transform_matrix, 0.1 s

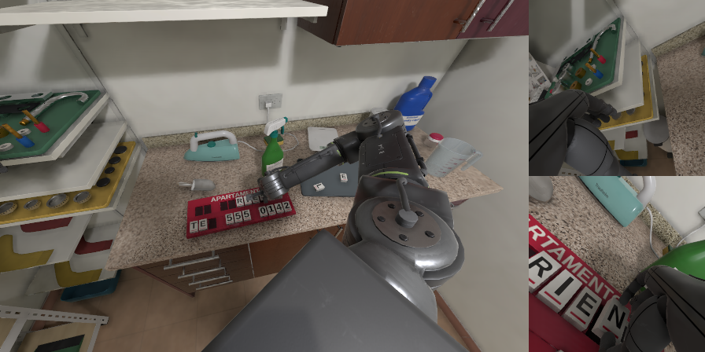R 429 -323 946, 0 0 -100, 89 -46 0, 23, tips 14 15 91, 14 63 92, 5 38 53, -8 34 48, -18 34 44. L 546 165 1296, 0 0 -100, -100 0 0, 81, tips 13 10 103, 18 -89 104, 3 -90 105, -11 -90 102, -24 -88 86. Base. Head -41 48. Camera 113 -53 1524, 50 -44 -75, -66 -75 0
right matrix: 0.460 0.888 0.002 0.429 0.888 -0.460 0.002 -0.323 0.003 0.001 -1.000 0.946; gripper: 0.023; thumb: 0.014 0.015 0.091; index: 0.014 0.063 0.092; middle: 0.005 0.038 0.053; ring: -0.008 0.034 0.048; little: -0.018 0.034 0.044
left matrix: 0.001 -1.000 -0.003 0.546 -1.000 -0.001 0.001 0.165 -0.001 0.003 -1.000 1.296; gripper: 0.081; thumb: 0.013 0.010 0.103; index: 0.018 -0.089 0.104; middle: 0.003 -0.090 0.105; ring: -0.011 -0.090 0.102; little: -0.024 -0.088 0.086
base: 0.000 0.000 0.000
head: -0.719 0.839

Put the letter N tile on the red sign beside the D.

right matrix: 0.452 0.892 0.001 0.428 0.892 -0.452 0.003 -0.323 0.003 0.000 -1.000 0.942; gripper: 0.007; thumb: 0.015 0.031 0.086; index: 0.016 0.047 0.086
left matrix: 0.001 -1.000 -0.002 0.546 -1.000 -0.001 0.001 0.165 -0.001 0.002 -1.000 1.296
head: -0.717 0.839
